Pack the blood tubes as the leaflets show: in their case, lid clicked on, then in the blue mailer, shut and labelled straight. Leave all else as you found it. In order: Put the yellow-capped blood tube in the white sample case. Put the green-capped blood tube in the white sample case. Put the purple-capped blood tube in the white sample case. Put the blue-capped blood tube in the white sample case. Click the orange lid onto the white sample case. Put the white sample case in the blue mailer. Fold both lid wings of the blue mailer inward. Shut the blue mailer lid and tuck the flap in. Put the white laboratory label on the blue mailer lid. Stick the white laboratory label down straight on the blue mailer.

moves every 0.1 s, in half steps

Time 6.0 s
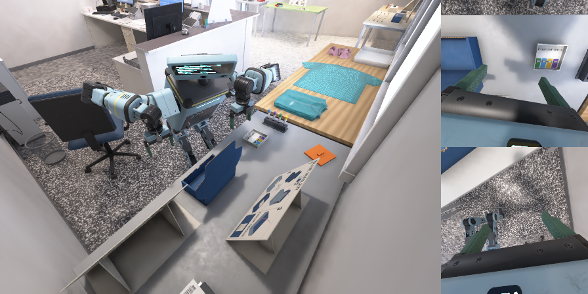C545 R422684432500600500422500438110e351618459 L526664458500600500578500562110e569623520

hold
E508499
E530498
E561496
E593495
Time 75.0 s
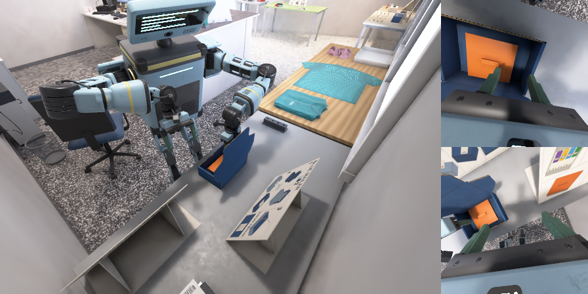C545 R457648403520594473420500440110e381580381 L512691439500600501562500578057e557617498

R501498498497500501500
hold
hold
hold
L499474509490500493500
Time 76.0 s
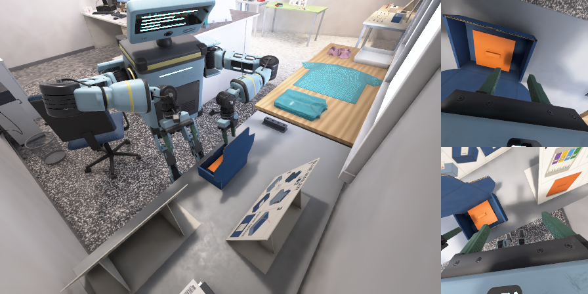C545 R458648402520594472420500440110e381579382 L511678444511598485562505578057e560609503

L500500500
hold
B499501501
B493505510
B483512527
B472519544
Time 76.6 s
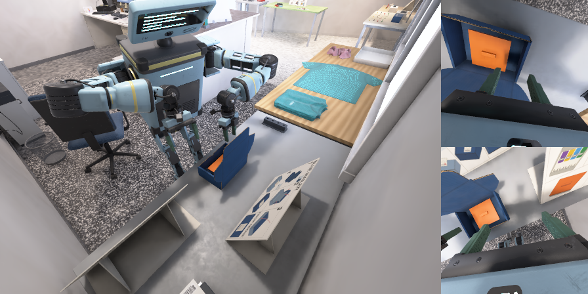C545 R460648404521594473422500438110e386579384 L512678447511598486561504579057e560609512

B465524555
B462526558
B464524554
B472519544
B483511528
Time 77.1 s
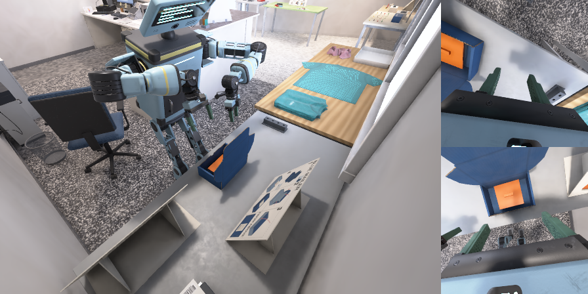C545 R477648440526594478437499422110e409579400 L519678492514598488542505591057e553609561

hold
hold
hold
hold
hold
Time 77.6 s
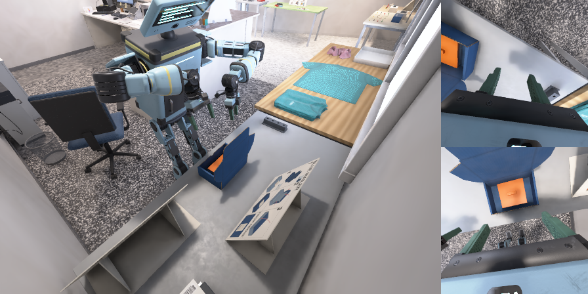C545 R478648440527594479438500421110e410579401 L520678494514598489541505591057e552609564

hold
hold
hold
R505498463500490503500 L511478471503528497500
R511496428500476506460 L523456444505556493473
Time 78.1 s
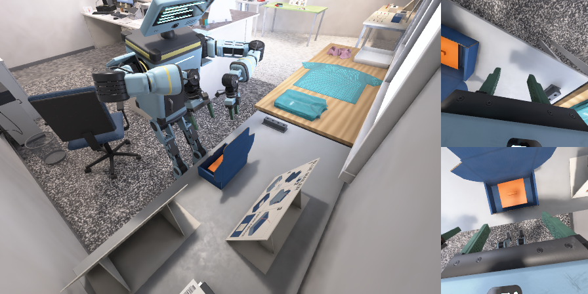C545 R479648438526594479441499419110e408580401 L521676492514598488548504588057e552607563

R510496407502460509460 L526450433508568490500
R508494404502448511460 L526452433508574490500
R509494408501442510460 L526456436506574492500e489468464
R511498417501438510460 L527464440506570492500e489474464
R511504420501436510473 L527470440506568495500e489484464
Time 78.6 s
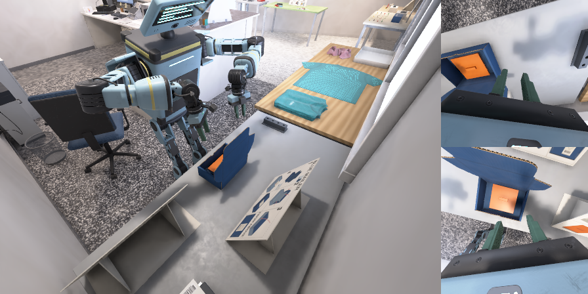C545 R482646414525597494485498401042e395587397 L528664474513598485592493538030e549599553

R515514421501434507500 L529476436506568500500
R521520425501432504500 L532476431503568503500
R525526426501432504500e531546496 L532484431501570504500
R529532431501432501500e543562496 L532488428497568508500
R530540435503434500500e552562501 L533494427495566513500
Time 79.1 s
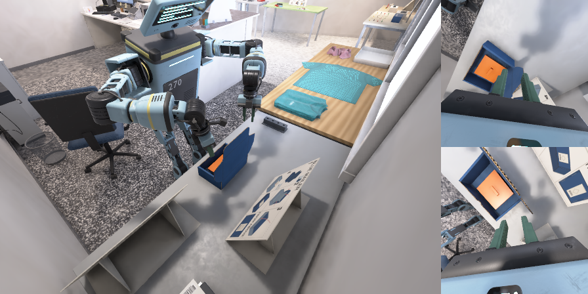C545 R487651395520598509542500409030e401598396 L535658457502599483598495480030e545601541

R530544446501440499500 L530506435494564511500
R529542463502446496500 L523512444491558508500
R518530481500462497500 L514512465493538504500
R507512493 L505506487496516501500
hold
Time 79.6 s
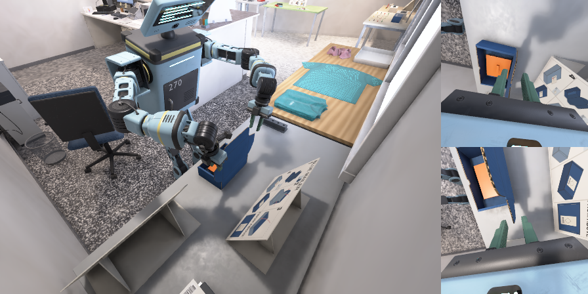C545 R493660383515597519578501437030e413606397 L541660443485597482578501438030e539607530

R500498503499500499500
hold
hold
hold
R503512506 L499518496500498500500
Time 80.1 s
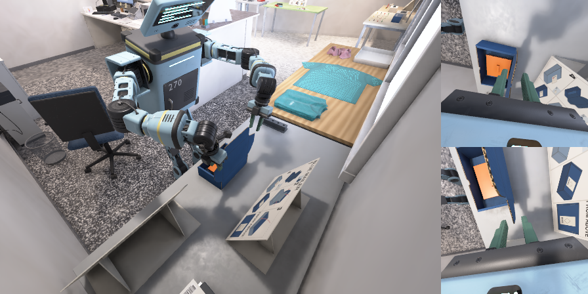C545 R493660384515597519578500437030e412606397 L541660443485597481578500437030e539607530

R504526513 L495534491499496499500
R504534513 L493540490
R505532509 L495534491
R504532507 L495534494e492510491
R504530507 L495530494e493508493
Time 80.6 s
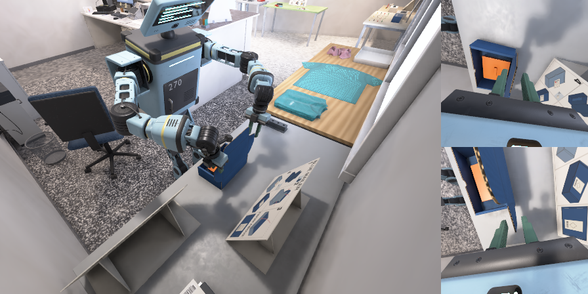C545 R494668386515597519578500437030e413610398 L540670441486597481579499439030e537611528

R503518503 L499518496
hold
R500498500499500499500
R500498500499498499470 L500498500500500500470
L499500501
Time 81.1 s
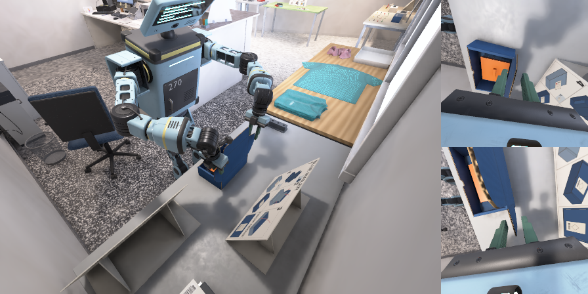C545 R495671387516597518578499438029e413611398 L540672441486597480579499439023e537612527

R500500500
hold
hold
hold
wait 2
R494500505500524500500 L493500504500476500500
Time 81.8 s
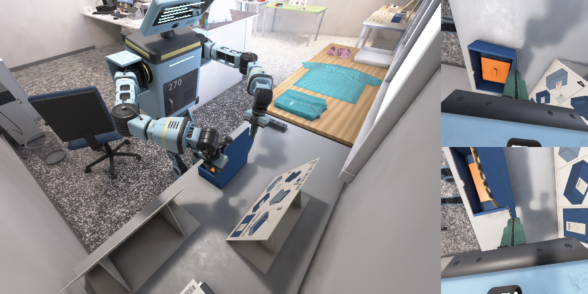C545 R495671387515597518579499438002e413611398 L539672441486597481579499438002e537612527

R489500512499548499500 L485498508499452499500
R488498516500556497500e458488489 L481498509499444499500
R486498518500556497500 L480500508499444499500
R491500519500556497500 L478502506499444499500
R492500521499556496500 L477502505499444499500e503482503
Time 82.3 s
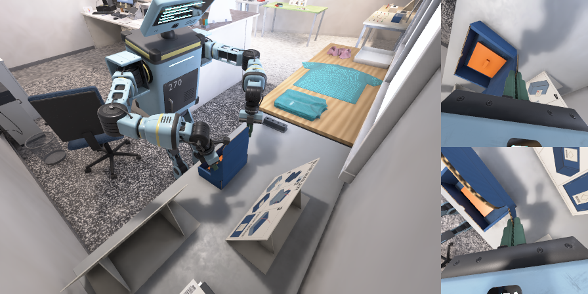C545 R491671391524597508539497408002e403609395 L535672443499597474599497484002e541610533

R493500522500556494500 L477502502496444498500e497480497
R493500522499556493500 L476502500494444497500
R496500522498556491500 L475502499494444497500
R497504524500554492500 L475506499494446497500
R500502524501554489500 L475506496493446498500
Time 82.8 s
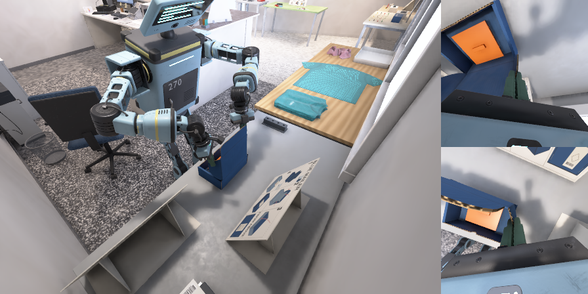C545 R489672396530595491485496401002e398608395 L529673443516595472593495537002e540607532

R502502526499554487500e503498500 L475506496492446497500
R503502527499552487500 L473506494489446497500
R503502527499550484500 L475506493489448497500e480502469
R502506526499546482500 L475510493485454495500e479502471
R502508526495538480500 L473512497483462491500
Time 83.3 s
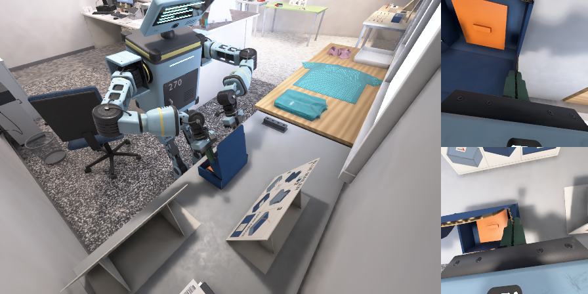C545 R489673402532591475442499419002e399610395 L524674443532591473566499575002e536607526

R492514526487522474500 L471518507481480482500
R480522526479504471500 L470528514477496472500
R477526526473494468500 L467530517475504466500
R479530524473494468500 L469534517476504465500
R480532523473494468500 L472538514476504465500e474532472
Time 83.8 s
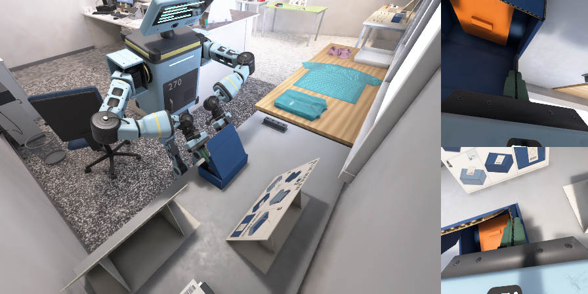C545 R483680407553571454431504427002e391620396 L517680447557570458555505583002e533612523

R483534523473494468500e481552509 L474540513476504465500
R485536522473494468500e489554512 L477542510479504465500
R486538521475494469500e494558517 L481542509479504465500
R492536518476494473500e499554517 L484540506480502469500
R495532515479494476500e503548519 L487536504484502474500e465562488
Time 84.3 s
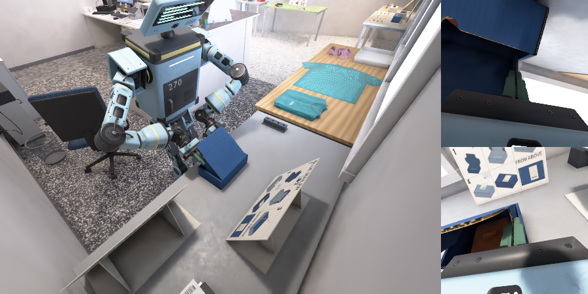C545 R479689411569541441433505426002e388635399 L513689450573540444559506581002e524625515

R498528515483494481500e506538516 L490530501488502478500e474564502
R499522514487494485500 L490526501492502483500e478558506
R501514513493494493500 L493516498496502490500e487534504
R502506511497494500528 L494508497502502496528
R504502510
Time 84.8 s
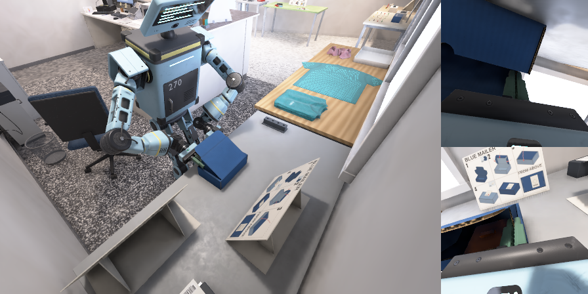C545 R478694412575522437435505424011e389642402 L511695451577521440561506579006e520636516

hold
hold
hold
hold
R478492517 L475494520e502520511
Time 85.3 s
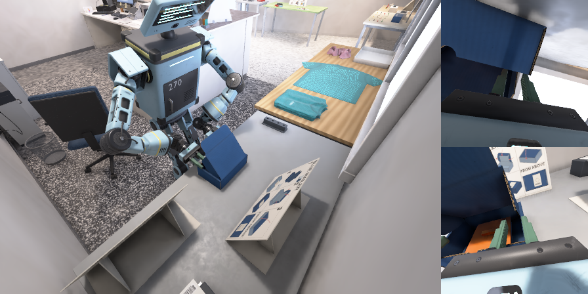C545 R478694413576523439436504423030e389642402 L511695451577522440561504579030e520636516

R454486533500500503500 L451484539501500501500e505536523
R451484526499492517500 L450478546501510501500e517532533
R460482507497482535540 L463470539501524501505e535514544
R468484480495472554540 L487464531501542501500e566490570
R471484462494466565540 L506456522497556500500e587468593
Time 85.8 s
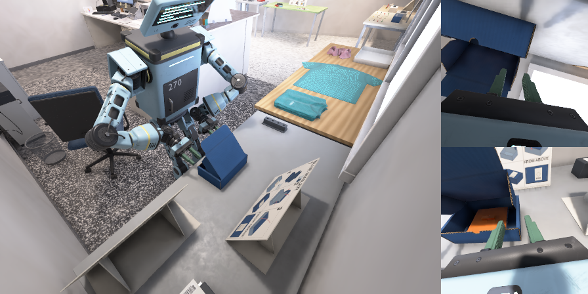C545 R467690416575541448447488416050e377631399 L501689461564524428574504567035e528640528

R478486461497464562540 L513458515495558494500e582460599
R486490467499464552500 L512464508491552490500e564464591
R490490468501464545500 L513468502489550485500e551468586
R496492471502464541500 L514472498490546480500e541476584
R501494475504464537500 L514474498488544478500e530482581
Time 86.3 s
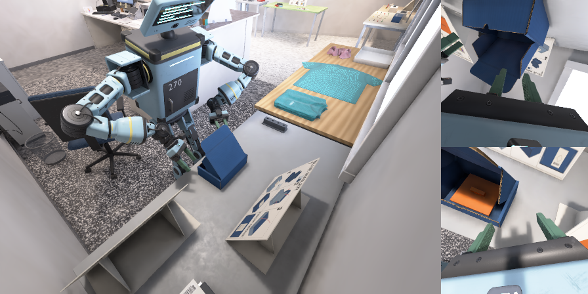C545 R463687408561574472490472405090e366611398 L504679463525514404597497524035e546632552

R504494478504462534500 L514474498487542477500e522486578
R509496483507460529500 L517476495489540473500e517484566
R516498488509460524500e536470492 L516478494490540471500e514474542
R520500487510460523500e539486492 L516478494490538471500e512464522
R526500490510458520500e544498492 L517480492489538470500e508460509
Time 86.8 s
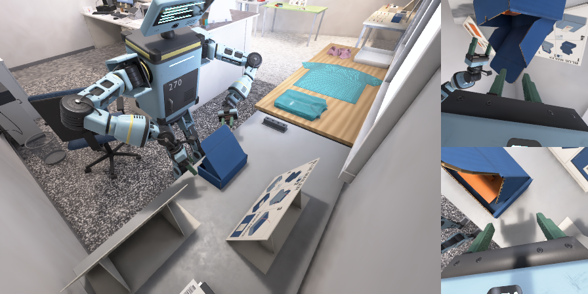C545 R466686403546589498532481407090e374602396 L508672462489502401596473489035e550625567

R534502496512454516500e550512493 L519482491489540470500e507456496
R540506499514452512500e556526493 L519484491489540470500e505452482
R543508499515452511500e560534494 L518482490487540468500e502448463
R542512502515452508500 L516476482482550465500e493442436
R537520505515458505500 L512482481482554465500e487452423
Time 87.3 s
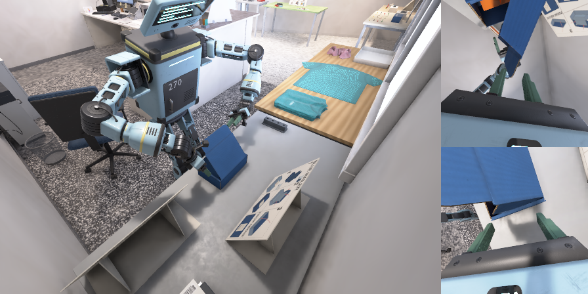C545 R477687402530592527571497430090e391608394 L514667459451499413572443460035e551612559

R521512502508476500500 L506490489488534478500e490474450
hold
R499496501
R501498501500500500500 L499496501500500500500
R501502499
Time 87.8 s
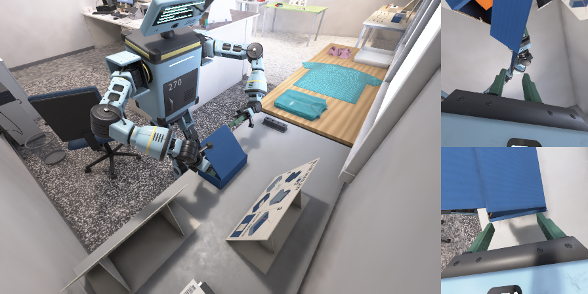C545 R480688402527590533578500438090e396610395 L514665458438500422559434453035e549608552

hold
hold
hold
L497500500
hold
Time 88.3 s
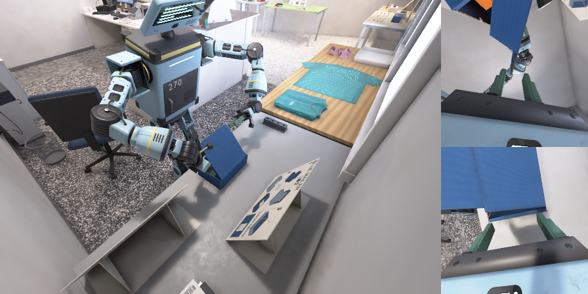C545 R480688402526590533578500438090e396610395 L514665457438500422559434453035e549608552

hold
R501504501 L499500499
R502518509 L492502488497502497500e499514496
R504534513500502500500 L484506477496504496500e496526490
R505540512500504500500 L481506474497504497500e494522484
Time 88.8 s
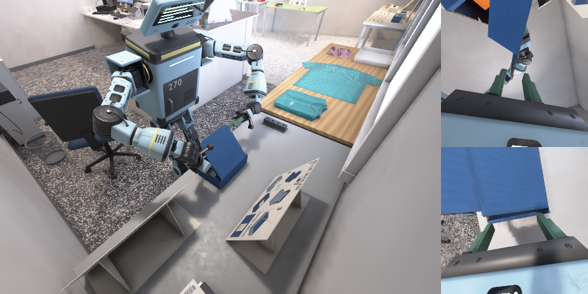C545 R481692404527590533578500437090e397612395 L512666455437500423557433453035e549611551

R505534509 L483502478
R504528507 L485502481499500499500
R501522504 L485502481
R501518501 L487500482
R499524501 L488500484
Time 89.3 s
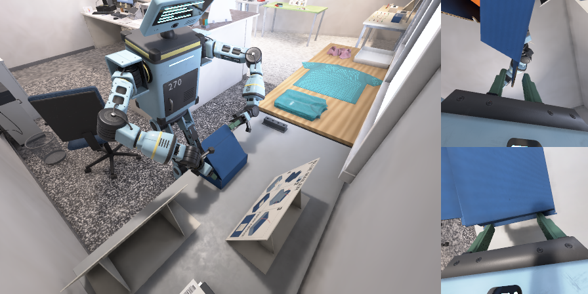C545 R482698405528590533577500436090e399615395 L508666449436500423556432453035e547613547

R499526501499500501500 L492500488
hold
hold
L503500497500500500465
hold
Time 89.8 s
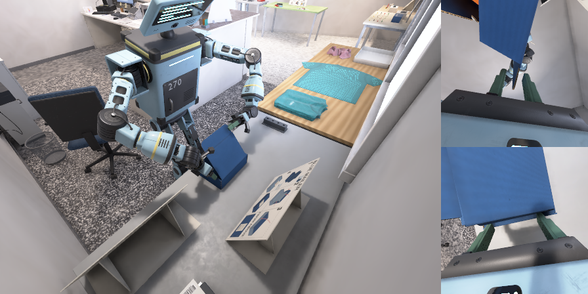C545 R482698405528590533577500436090e399615395 L506666448436500423556432453029e547614546

hold
hold
hold
hold
L503500497
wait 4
L506500495
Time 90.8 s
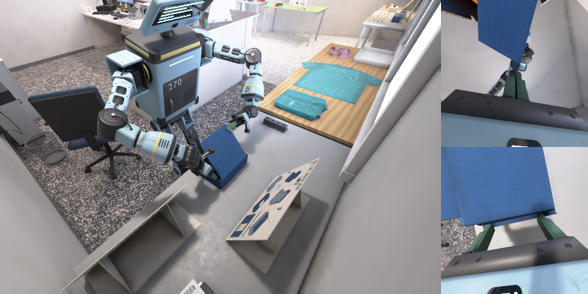C545 R482698405528590533577500436090e399615395 L507666448436500423556432453002e547614546

hold
hold
L503504497
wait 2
L500510500488500484500
R497524500 L496518504471500465500
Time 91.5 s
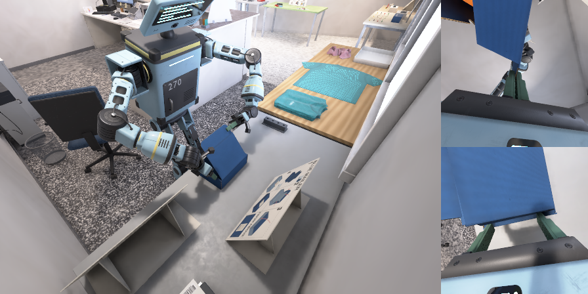C545 R482698405528590533577500436090e399615395 L506667448436500423550424459002e547614546

L494524505460500450500
L496524504453500442500
L497528503449500438500
L499530501445500436500
L501530499444498435500
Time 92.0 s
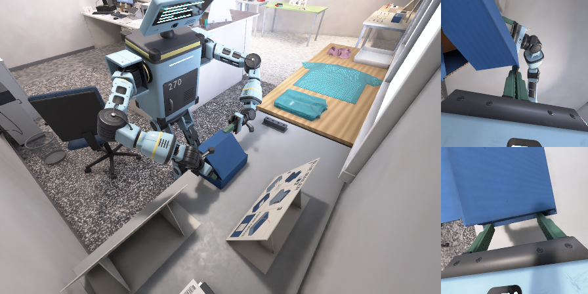C545 R482698405528590533577500436090e399615395 L504674450436500423499400500002e547623550

L504530496445498436500
L507528493446498438500
L510528491448498439500
L512524489452498447500
L512522489457498453500
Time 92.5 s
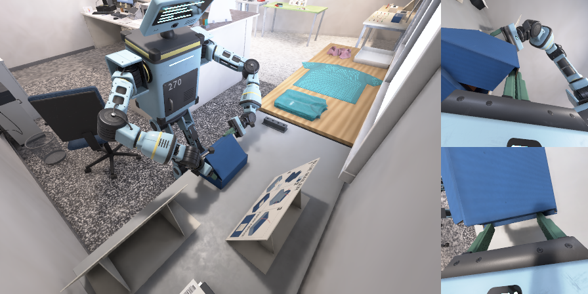C545 R482698405528590533576500436090e399615395 L505679450435501424451423540002e545631551

L510514491472498472500
L508502490489498494518
L503494494512498519500
L500486500530498543500
L504482507540500553500
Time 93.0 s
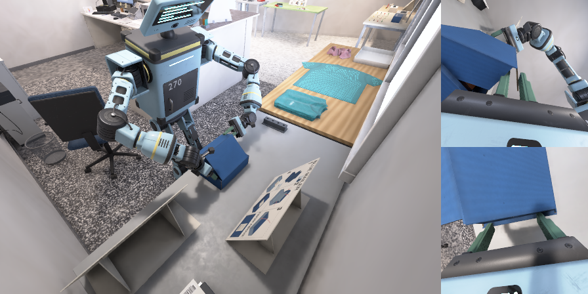C545 R482698405529590532576499435090e399615395 L506680450436501423452421539020e545631551

L510480518543500553510
L521482529539500546500
L528484537531502537540
L526482523507510496540
L517476498479520447531
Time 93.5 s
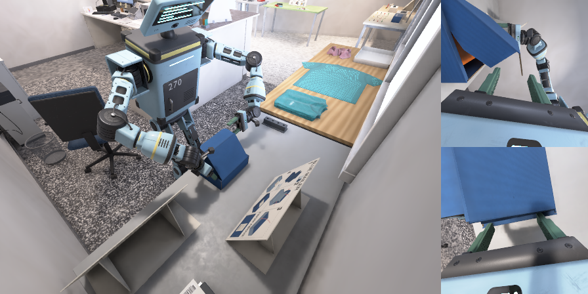C545 R482698405529590532576499435089e398615395 L511673457433505426474405518066e549621555

L512472484466526420500
L514474482463526415500e502438485
L516474482462526416500e498434486
R496522504 L516476482464526419500e493424477
L507482475471522432500e486430470
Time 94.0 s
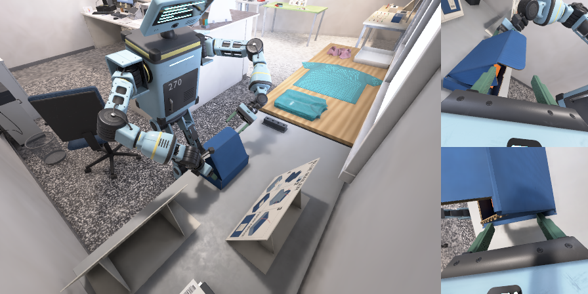C545 R482698405529590532576499435089e398615395 L515665452432536436427461556075e548603550

L490498468478516452500e483458464
L472512460488508475500
L457526453498502491500
L456530454e479516447
L460530458e478518452
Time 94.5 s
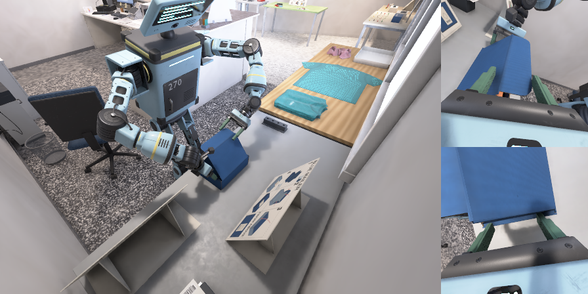C545 R482698404529590532576499435089e398615395 L506669442435543437425479563076e543599538

L470528467e483524467
L477532475501498501497e488528475
L484540482492498491500e498532491
L482548489480496475500e507540507
L484550488475494469500e509546516
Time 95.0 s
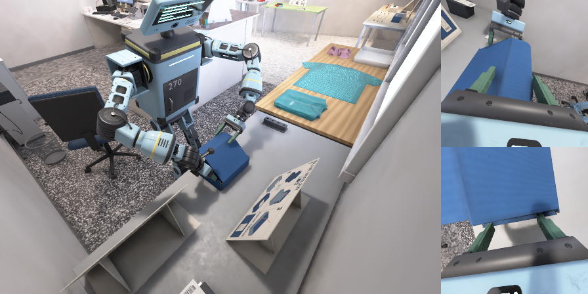C545 R482698403529591531575498434089e398615395 L501677441440544433425498566078e543605537

L491550484475494469507e508556517
L498550480479494473505e504562513
L506548473483494478500e498560507
L514544468491492487500e492546494
L521540467499490499500e488532484
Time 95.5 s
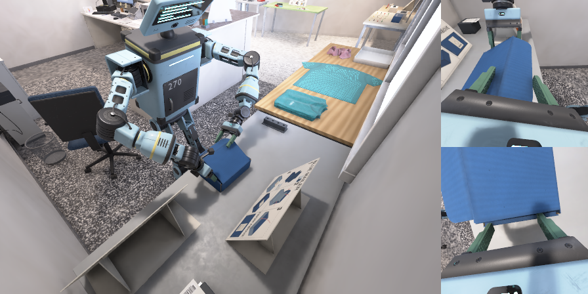C545 R482698402530591529574497433091e398615395 L501685440448542425430528565078e544617541

L526536463505490506500e484518474
L527534462512488511500
L513528472507490507500
L505518490496496496500
L503520500495498494500
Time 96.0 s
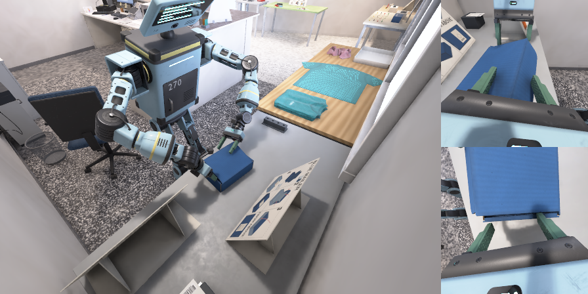C545 R482698403531590529575496434090e397615395 L504692435451542424426526562073e542621537

L503520500
L503518500506498503500
L503516500508498509500
L494508508511500512500
L482502519513500515500
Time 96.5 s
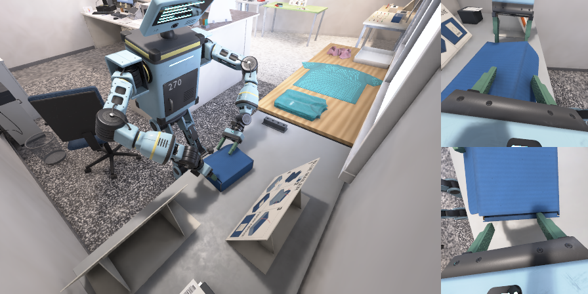C545 R482698404531590530576496435090e398615395 L502694437448543426425519563073e541621536

L476502521513500515500
L478508520511500512500
L482514513508500509500
L490522509505500506500
L494524505503500503503
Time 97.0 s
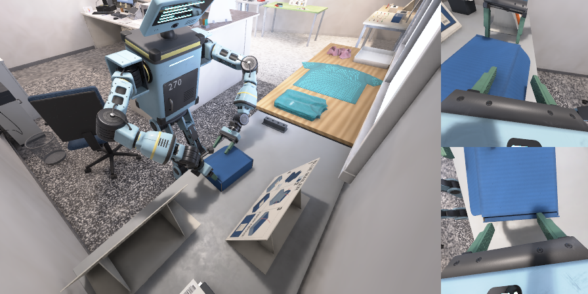C545 R482698404531590530576496435090e398615395 L498697441445544429424508564073e541621536

L499524501
L503524500
L503526500
L503526500
hold
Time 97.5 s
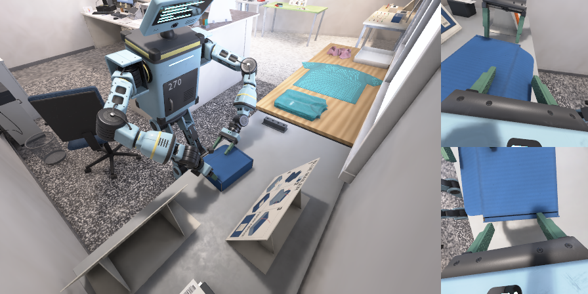C545 R482698404531590530576495435090e398615395 L497698441445541428424510564076e540624536

hold
L503524503
hold
hold
hold
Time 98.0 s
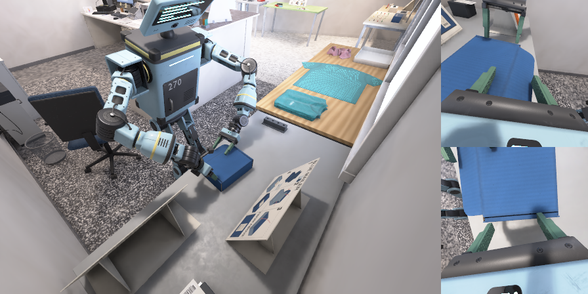C545 R482698404531590530576495435090e398615395 L497698441445541427424511564076e541624536

R493504507 L503502503
R494486505505500509500 L503482503
R497472500504506507500 L506462503
R502460493503512503500 L507446507
R501462489501518501500e493474498 L509448519
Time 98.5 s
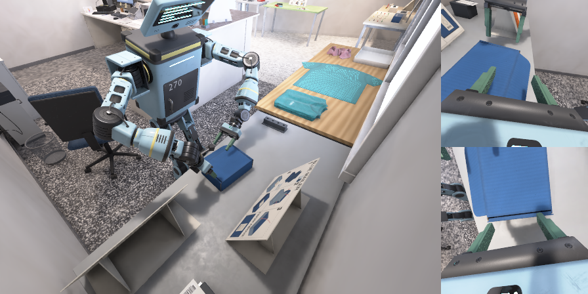C545 R482692403530590530572499430090e396613395 L499689442445544429423508564076e543616538

R502470487501520501500 L516450523
R503484492501512501500 L523452522503502503500
R500498497 L526456520504502504500
L532464514505504506500
L540470512507508507500
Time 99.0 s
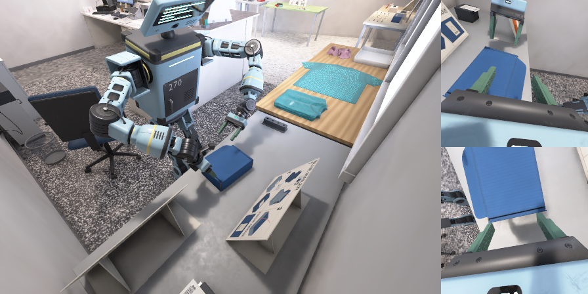C545 R482688402532591528566500425090e395609394 L506676447442544431425504566076e545601542

L548472508509510510500
L549476507511510512500
L549476504511510509500
L551476505511510509500e491492487
L551474505511510512500e495504491
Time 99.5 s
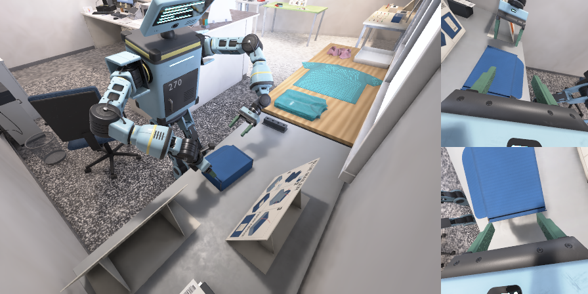C545 R482688402532590528566500425090e395609394 L520668449432544442431490572076e542593537

L548478508509508510500e498512491
L528490504505506506500e499510496
L508496500
hold
R500500500
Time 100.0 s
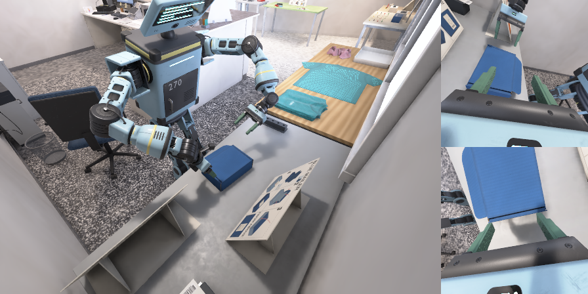C545 R482688402532591528566500425090e395609394 L525665450428543445435485574076e542594536

hold
L500504500
R500504500 L500504500
R500504500 L497506500
hold
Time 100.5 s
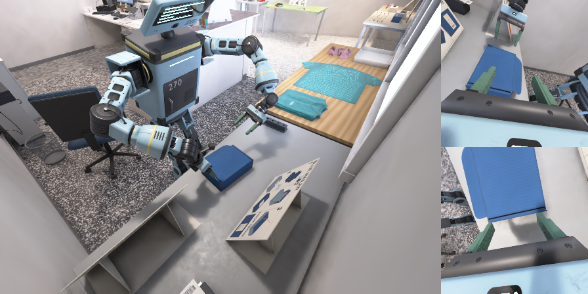C545 R482688402532591528566500425090e395609395 L525666450428543445434485574076e542595536

L499502501
R500502500
hold
R501506501 L496508504504496504460
R503516506 L485528516515480519460
R505526509 L476548527524468532466
